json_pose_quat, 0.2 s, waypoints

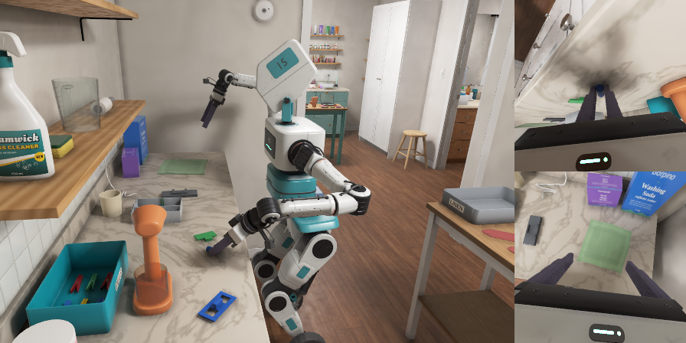R 409 -360 250, 45 0 -89, 0 -100 0, 128. L 430 486 17, 56 -42 -71, 60 80 0, 19. Base. Camera 511 1524 666, -19 -92 -34, -98 19 2
{"right": {"position": [0.409, -0.360, 0.250], "rotation": [0.000, 0.973, 0.000, 0.229], "gripper": 0.128}, "left": {"position": [0.430, 0.486, 0.017], "rotation": [0.360, 0.294, 0.877, -0.121], "gripper": 0.019}, "base": [0.000, 0.000, 0.000]}

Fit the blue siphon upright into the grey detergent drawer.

{"left": {"position": [0.429, 0.486, 0.017], "gripper": 0.000}}
